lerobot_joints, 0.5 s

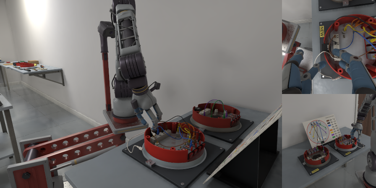R joints 102 16 114 18 67 -41, 301 -404 107, 33 21 -92, 36 -93 -8, 76, tips 19 -76 146, 18 17 147, -18 36 146, -18 -16 147. Torso joints 285. Base. Camera 23 -1037 414, 34 90 -27, 93 -36 -2
{"j1.pos": 102.0, "j2.pos": 16.0, "j3.pos": 114.5, "j4.pos": 17.6, "j5.pos": 67.1, "j6.pos": -41.5, "grip.pos": 61, "thumb_x.pos": 18.6, "thumb_y.pos": -75.5, "thumb_z.pos": 146.4, "index_x.pos": 18.4, "index_y.pos": 16.9, "index_z.pos": 146.9, "middle_x.pos": -18.4, "middle_y.pos": 35.8, "middle_z.pos": 146.4, "ring_x.pos": -18.4, "ring_y.pos": -16.2, "ring_z.pos": 146.6, "t1.pos": 285.1, "forward.pos": 0.0, "left.pos": 0.0, "turn_left.pos": 0.0}

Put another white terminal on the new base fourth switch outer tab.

{"j1.pos": 110.6, "j2.pos": 12.7, "j3.pos": 118.7, "j4.pos": 28.2, "j5.pos": 64.7, "j6.pos": -39.0, "grip.pos": 60, "thumb_x.pos": 18.9, "thumb_y.pos": -75.4, "thumb_z.pos": 146.1, "index_x.pos": 18.4, "index_y.pos": 16.6, "index_z.pos": 146.8, "middle_x.pos": -18.4, "middle_y.pos": 36.0, "middle_z.pos": 146.4, "ring_x.pos": -18.4, "ring_y.pos": -15.9, "ring_z.pos": 146.7, "t1.pos": 285.1, "forward.pos": 0.0, "left.pos": 0.0, "turn_left.pos": 0.0}
